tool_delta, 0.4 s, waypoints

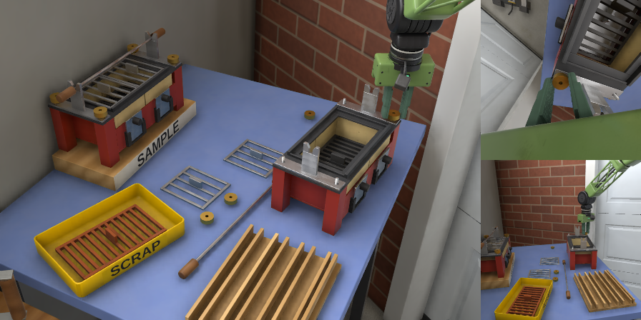R 332 672 1043, 0 100 0, -100 0 0, 26. Base. Camera 797, 1 60 80, 100 -1 0

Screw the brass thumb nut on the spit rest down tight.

R501499499500500577474 B500500500
